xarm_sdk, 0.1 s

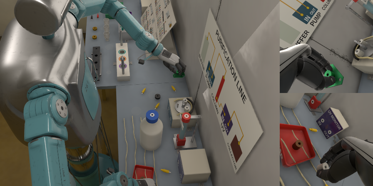R 311 -333 60, 4 -12 -99, 96 29 1, 16, tips 15 29 125, 22 59 126, 4 61 125. L 515 204 187, 45 -3 -89, -73 57 -39, 14, tips 14 -30 124, 21 -58 125, 4 -60 125. Base. Camera 252 -710 1146, 6 64 -77, 100 -8 1
right.set_servo_cartesian([311.4, -333.0, 59.6, 179.7, 7.5, 106.9])
right.set_gripper_position(138)
right.move_thumb(15.3, 29.2, 124.6)
right.move_index(21.6, 58.9, 125.8)
right.move_middle(3.9, 60.7, 125.5)
left.set_servo_cartesian([514.5, 203.6, 186.7, -156.5, 13.3, -122.2])
left.set_gripper_position(122)
left.move_thumb(14.3, -30.3, 123.9)
left.move_index(20.9, -57.8, 125.1)
left.move_middle(3.9, -60.5, 125.1)
base.move(0.0, 0.0, 0.0)

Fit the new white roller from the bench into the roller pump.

right.set_servo_cartesian([345.3, -308.5, 86.6, 179.0, 6.7, 116.9])
right.set_gripper_position(0)
right.move_thumb(16.0, 36.4, 122.3)
right.move_index(20.5, 54.3, 123.8)
right.move_middle(3.9, 58.2, 124.0)
left.set_servo_cartesian([514.5, 203.6, 186.8, -156.5, 13.3, -122.2])
left.set_gripper_position(2)
left.move_thumb(15.5, -36.4, 122.7)
left.move_index(20.5, -52.9, 123.4)
left.move_middle(4.1, -58.6, 124.9)
